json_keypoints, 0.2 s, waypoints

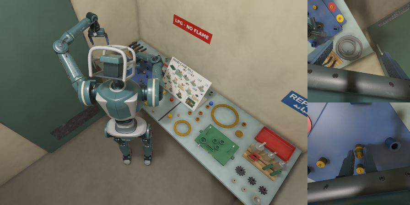R 572 -36 916, 1 1 -100, 98 18 1, 21. L 503 221 1286, 0 0 -100, 0 100 0, 110. Base. Camera -629 -253 2153, 56 3 -83, 3 -100 -2
{"right": {"points": [570.4, -37.0, 1036.1, 551.8, -39.8, 915.9, 592.0, -32.3, 916.4]}, "left": {"points": [502.7, 220.6, 1405.6, 502.7, 285.7, 1285.6, 502.8, 155.7, 1285.5]}, "base": [0.0, 0.0, 0.000]}

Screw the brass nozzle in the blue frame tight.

{"right": {"points": [571.2, -37.5, 1036.2, 556.2, -49.0, 915.9, 587.8, -22.9, 916.4]}}
